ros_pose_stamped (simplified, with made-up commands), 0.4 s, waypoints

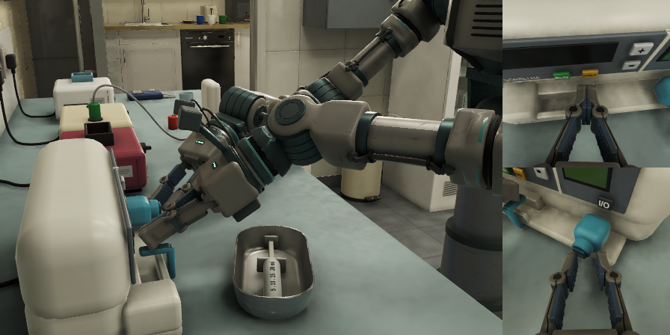R 638 104 919, 65 53 -54, 63 -78 -1, 25. L 654 266 949, 83 0 -56, 0 -100 0, 0. Base. Camera 640 830 1225, -18 -93 -33, -98 18 0
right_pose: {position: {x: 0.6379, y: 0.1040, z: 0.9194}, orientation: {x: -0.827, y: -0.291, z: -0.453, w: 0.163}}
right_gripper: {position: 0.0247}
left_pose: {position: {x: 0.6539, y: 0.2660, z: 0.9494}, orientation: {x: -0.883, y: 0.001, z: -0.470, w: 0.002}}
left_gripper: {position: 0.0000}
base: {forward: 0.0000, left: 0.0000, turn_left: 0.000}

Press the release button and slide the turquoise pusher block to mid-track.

right_pose: {position: {x: 0.6479, y: 0.1101, z: 0.9129}, orientation: {x: -0.830, y: -0.286, z: -0.452, w: 0.157}}
right_gripper: {position: 0.0235}
left_pose: {position: {x: 0.6532, y: 0.2650, z: 0.9319}, orientation: {x: -0.891, y: 0.001, z: -0.454, w: -0.001}}
base: {forward: 0.0002, left: 0.0001, turn_left: 0.000}
